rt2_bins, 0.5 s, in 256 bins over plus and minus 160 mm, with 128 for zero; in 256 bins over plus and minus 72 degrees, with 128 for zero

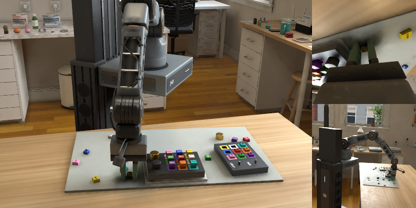R 242 -502 826, 0 0 -100, -91 -42 0, 20. Base. Camera 664 -1268 1392, -38 84 -38, 91 41 1

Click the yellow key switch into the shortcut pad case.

0 128 129 140 128 128 128 254 128 128 128
